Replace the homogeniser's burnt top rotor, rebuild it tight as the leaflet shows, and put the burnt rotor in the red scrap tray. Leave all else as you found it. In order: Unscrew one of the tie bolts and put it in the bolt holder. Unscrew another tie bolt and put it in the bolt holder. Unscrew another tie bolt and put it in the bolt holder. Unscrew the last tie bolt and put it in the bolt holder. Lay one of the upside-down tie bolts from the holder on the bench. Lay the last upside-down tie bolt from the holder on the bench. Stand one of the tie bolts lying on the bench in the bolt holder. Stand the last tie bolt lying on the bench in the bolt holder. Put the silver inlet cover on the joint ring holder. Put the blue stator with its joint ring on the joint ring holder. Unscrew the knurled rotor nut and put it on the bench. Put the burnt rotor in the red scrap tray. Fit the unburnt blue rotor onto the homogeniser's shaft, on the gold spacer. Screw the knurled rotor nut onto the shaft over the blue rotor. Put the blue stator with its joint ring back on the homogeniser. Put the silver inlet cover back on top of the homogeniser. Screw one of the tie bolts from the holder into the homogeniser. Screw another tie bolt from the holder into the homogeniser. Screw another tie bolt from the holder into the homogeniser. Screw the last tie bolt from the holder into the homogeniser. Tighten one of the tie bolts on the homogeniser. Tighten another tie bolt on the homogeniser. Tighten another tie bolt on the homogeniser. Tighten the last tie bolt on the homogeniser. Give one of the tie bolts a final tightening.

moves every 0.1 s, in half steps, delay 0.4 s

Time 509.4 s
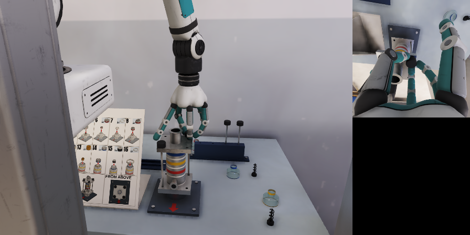C518 R509572439501600500560500420024t500481646i588471646m511516647r488517646l405469643e478419402

R499496497i511496493l491497493
R499482497i509497494
R499466497i508497493l495498495
R499454497l494498494
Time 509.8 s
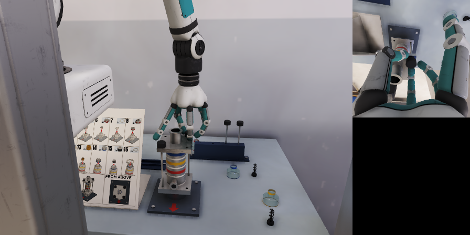C518 R509572439501600501560500420035t500475646i598468640m515520646r485521646l400467640e478419402

R499452497499500502500i503499497
R501466498i502499498
hold
Ri504499496
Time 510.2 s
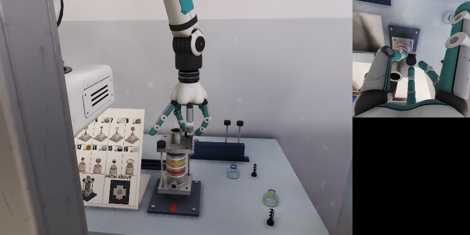C518 R509568439501600501560500420036t500475646i610464632m516521646r485522646l392465633e476416399

hold
R498498499500494500500t500501500i504499497m499499500r500499500
R499498497500464500500t500504500m497496500r502496500
R499498497499428502500t500507500m495493500r504494500
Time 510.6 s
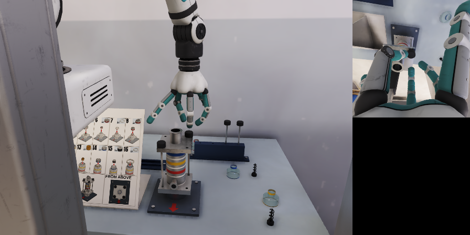C518 R509562439500600500560500420036t500475646i609464633m516521646r485522646l388463629e474414397

R499500497499406502500t500510500m494492500r506492500
R501500498499400502500t500511500m493491500r507491500
R501498498501398503500t500501499m498498499r501498499l500500501
R499498497501396503500t500500501m499499499r500499499
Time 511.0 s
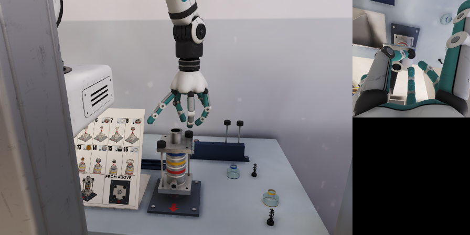C518 R509562439500600500573500432031t500477646i612464630m514519647r486520646l388463629e474414397

R499498497501396503500t500502501m498498500r501498500
R499498497501396503500m498497501
R501498498501398503500t500504499m498497500r503497500
R499498497501398503500m499498499r501499500
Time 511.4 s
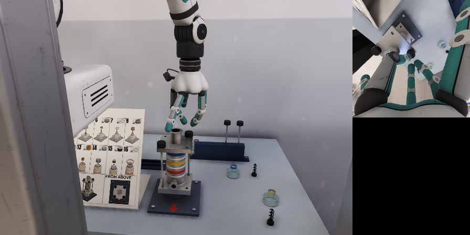C518 R510562439499600499599501489012t500487646i613463629m508511647r491512647l387463629e474414397

R499498497501396503500t500504498i497501503m498497498r502498499l502501502
R501498498503396504500t500501500i501500500m499499500r502498500l499500499
R501500498503396504500t500501499i499500500m498498499r502498499l500501500
R501500498503396504500t500501499i498501502l502501502
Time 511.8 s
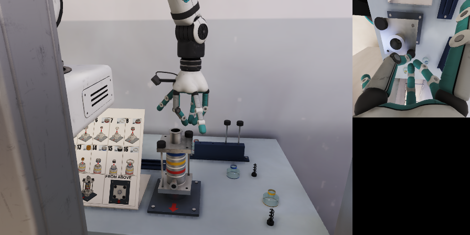C518 R509562439498600498579503561009t500489647i613463629m507510647r492511647l388463630e475414397

R499498497503398504500t500499501i502500498m499500500r501499500l499500499
R499498497503398504500l499499499
R499498497503396504500i504499496
R499498497503396504500
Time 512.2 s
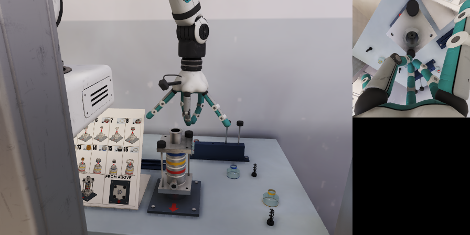C518 R510562439497600498514503599005t500491646i612464630m507508647r493509647l388464630e475415398

R499498497504398505500i503498497
R499498497504398505500
R499498497504396505500
R499498497503396506500i501500499
